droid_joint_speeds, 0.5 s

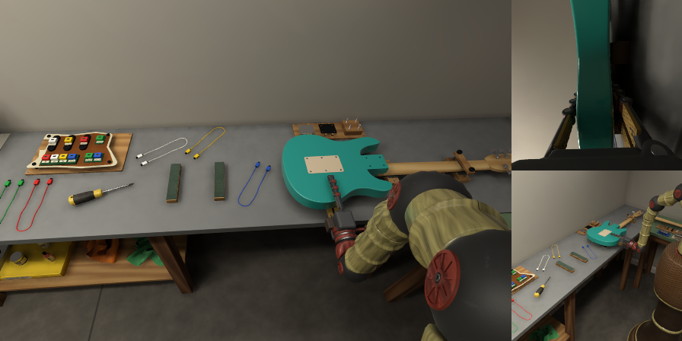R joints 26 53 62 62 -26 -88 -89, 696 -179 60, 100 1 0, 0 0 -100, 44. Torso joints 392. Base. Camera 162 131 832, 62 -7 -78, -7 -100 3

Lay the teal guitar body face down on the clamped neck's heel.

[-0.02, 0.04, 0.00, -0.03, 0.02, -0.03, -0.01, 0.74, 0.000, 0.000, 0.000, 0.000]
